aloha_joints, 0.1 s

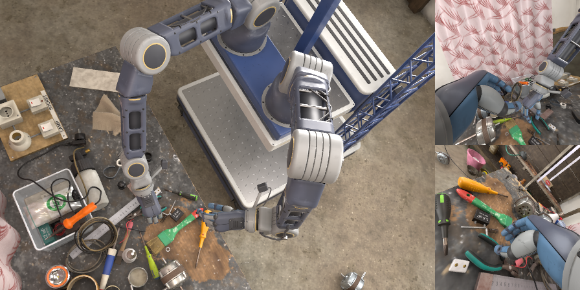R joints -4 81 33 81 19 15 -92, 661 191 44, -9 1 -100, 13 99 0, 22, tips 12 22 104, 18 57 106, 3 56 105, -10 57 102. L joints 45 54 -10 124 -86 -81 48, 565 294 247, 29 -71 -64, -93 -4 -37, 16, tips 12 -19 104, 13 -59 105, 5 -37 62, -8 -34 55. Torso joints 310. Camera 847 471 1381, -32 -26 -91, -86 49 16
[0.788, 0.937, -0.177, 2.161, -1.502, -1.418, 0.836, 0.20, 0.012, -0.019, 0.104, 0.013, -0.059, 0.105, 0.005, -0.037, 0.062, -0.008, -0.034, 0.055, -0.063, 1.415, 0.569, 1.407, 0.340, 0.259, -1.607, 0.27, 0.012, 0.022, 0.104, 0.018, 0.057, 0.106, 0.003, 0.056, 0.105, -0.010, 0.057, 0.102, 0.310]

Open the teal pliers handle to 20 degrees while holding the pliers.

[0.788, 0.937, -0.176, 2.161, -1.502, -1.419, 0.836, 0.19, 0.013, -0.020, 0.104, 0.012, -0.059, 0.105, 0.005, -0.037, 0.062, -0.008, -0.034, 0.056, -0.067, 1.468, 0.571, 1.362, 0.328, 0.256, -1.620, 0.27, 0.013, 0.022, 0.105, 0.018, 0.057, 0.106, 0.003, 0.056, 0.105, -0.010, 0.057, 0.102, 0.310]
